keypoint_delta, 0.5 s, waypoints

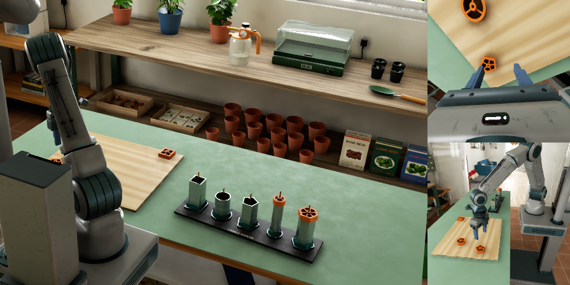R -456 946 1603, 1 100 0, 70 0 -72, 67. Base. Camera 1047, 3 49 87, 100 -6 0

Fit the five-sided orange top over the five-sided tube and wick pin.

R464543517499500499498501499 B500500500
